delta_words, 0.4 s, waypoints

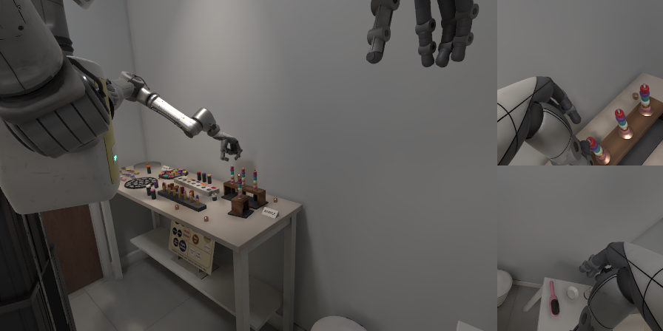R 199 -40 359, 0 100 0, 91 0 42, 104, tips 9 -10 133, 25 112 135, 7 113 135, -11 113 131. L -87 311 1198, 9 98 -15, -85 0 -53, 16, tips 16 -28 122, 18 -73 124, 7 -47 80, -11 -43 71. Base. Camera 1298, -1 27 96, 100 2 0

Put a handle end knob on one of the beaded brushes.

R right 1t500500500 L up 2 cw 1t500500500i500499501m500500500r500500500 B500500500
